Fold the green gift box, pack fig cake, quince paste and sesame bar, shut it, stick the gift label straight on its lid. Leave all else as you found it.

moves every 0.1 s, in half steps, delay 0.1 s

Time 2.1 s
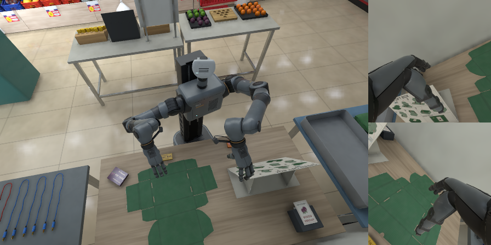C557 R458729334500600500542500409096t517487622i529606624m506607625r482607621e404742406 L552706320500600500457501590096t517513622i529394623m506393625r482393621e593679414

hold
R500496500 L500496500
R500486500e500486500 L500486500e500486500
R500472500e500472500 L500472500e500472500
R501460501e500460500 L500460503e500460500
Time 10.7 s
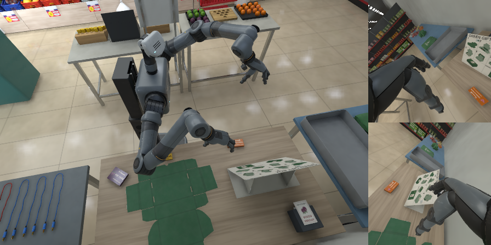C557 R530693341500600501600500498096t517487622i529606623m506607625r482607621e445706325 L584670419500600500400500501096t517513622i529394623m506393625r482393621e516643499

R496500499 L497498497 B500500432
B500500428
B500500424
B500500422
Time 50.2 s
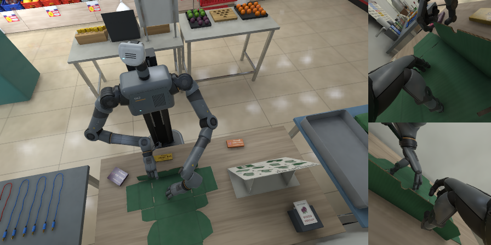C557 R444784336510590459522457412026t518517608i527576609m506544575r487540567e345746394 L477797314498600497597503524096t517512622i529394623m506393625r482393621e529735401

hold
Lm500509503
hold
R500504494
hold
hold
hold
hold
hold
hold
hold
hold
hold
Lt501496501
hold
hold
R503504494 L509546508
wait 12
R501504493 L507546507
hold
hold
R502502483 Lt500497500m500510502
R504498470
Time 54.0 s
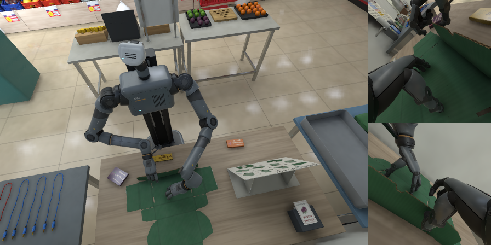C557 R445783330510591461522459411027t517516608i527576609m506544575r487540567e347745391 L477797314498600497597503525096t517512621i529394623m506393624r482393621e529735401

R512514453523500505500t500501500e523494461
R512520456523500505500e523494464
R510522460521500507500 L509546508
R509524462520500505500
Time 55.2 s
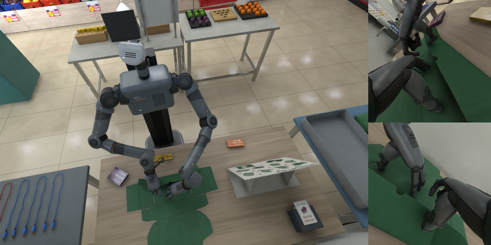C557 R449790317504599487524486404028t516515608i527576609m506544575r487540567e357744378 L477797315498600496597503525096t516511621i529394623m506392625r482393621e529735401

Rt502504500 L506550506t503496501
Lm500512502
Rt503504500
Lt504496501
Rt503505500
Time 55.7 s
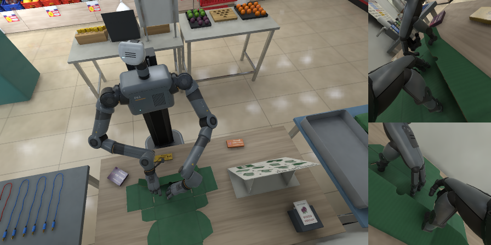C557 R449790317504599487524487404028t516515608i527576609m506544575r487540567e357744378 L477797315498600496597503525096t516512621i529394623m506392625r482393621e529735401

Rt503505500
Rt504505500
hold
Rt504506499 Lt504496501
hold
Lm500512502
Rt504507500 Lt505496501
hold
hold
L509550505
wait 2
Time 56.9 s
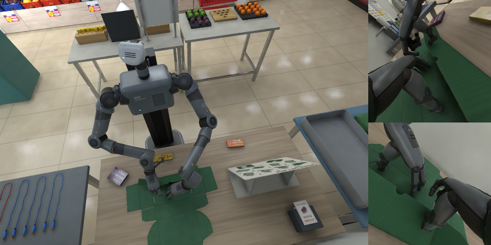C557 R448791317504599487524487404027t517516607i527576609m506544575r487540567e357744378 L477797315499600496597502525096t517512621i529394623m506393624r482393621e529735401

Rt504508500
hold
Lm500513503
Lt505496501
hold
Rt504509499
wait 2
R504530479
R504526482t505509500
R499504501490502499500
R492476526483502498500t505510500 Lm500513504
R490466546473500494500e461502538
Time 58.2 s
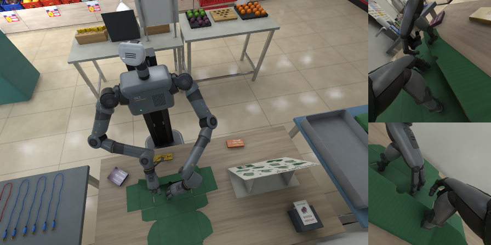C557 R448789318504599483524483404023t520520607i527576609m506544575r487540567e356745379 L477797314498600497597503524096t518513621i529394623m506393624r482393621e529735401

R484470557466500492500t500503500e457502548 L509550508
R484488557469500492500t499499500e464504552 L509548508
R487502551476500493500t498497500e471504547 L509546508
R491512541487500496500t497495500e480502536
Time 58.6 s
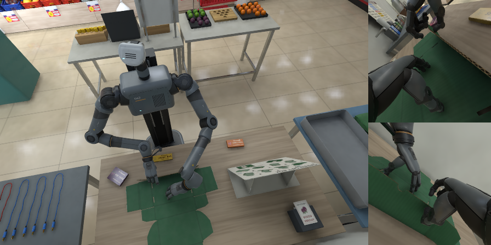C557 R445783330509592463522461410019t521524607i527576609m506544575r487540567e348745388 L477797314498600497597503524096t518512621i529394623m506393625r482393621e529735401

R494514533496500499500t497494500e488502524
R496510516t498495500
R500508503 Lt503495501
Rt499498500
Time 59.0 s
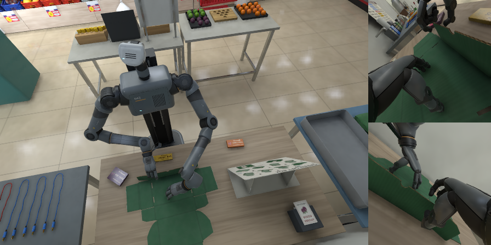C557 R443784336510590459521457412025t518518607i527576609m506544575r487540567e345746394 L477797314498600497597503524096t518512621i529394623m506393625r482393621e529735401

Lt502495501m500512502
R503504494
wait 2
R503504494 L509546508
hold
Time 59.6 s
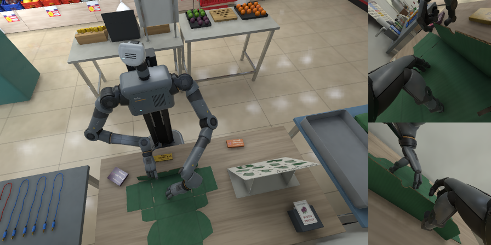C557 R443784336510591459521458412026t517517607i527576609m506544575r487540567e345746394 L477797314498600497597503524096t518513621i529394623m506393624r482393621e529735401

hold
Lt502495501
Lm500512503
Lt501495501
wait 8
Lt501495501
hold
hold
hold
hold
Lt500495501
hold
hold
hold
hold
hold
hold
R464494480506496503500t500498501i500502500
R428486465511490503500t500493506i500507506
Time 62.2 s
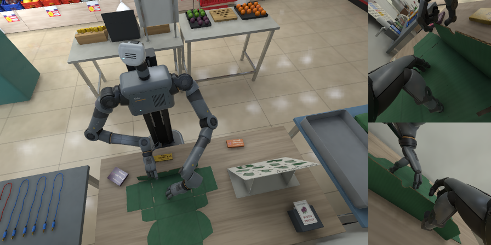C557 R443784336510591459522458412026t517517607i527576609m506544575r487540567e345746394 L477797314498600497597503524096t517512621i529394623m506393624r482393621e529735401

R416482461514488502500e418410493
R418486461514488505500e429404490
R427502461514488505500e446414496
R441528466514490505500e465438499
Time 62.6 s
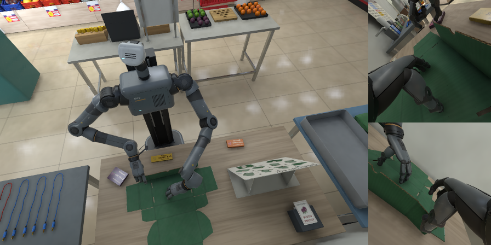C557 R425781329510594469531467411037t517510613i527583615m506544575r487540567e329729393 L477797314498600497597503525096t517512621i529394623m506393624r482393621e529735401

R467560474514490505500e491480495
R495578479513488504500e511512488
R512556473509482503500
R517518461503474503500
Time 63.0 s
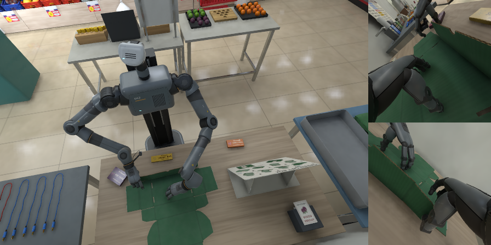C557 R419793325510597479540477411037t517510613i527583615m506544575r487540567e326723392 L477797314498600497597503525096t517512621i529394623m506393624r482393621e529735401

R522502460501466501500
R527502460501458499500
R533504462501450499500
R542502465500444500500
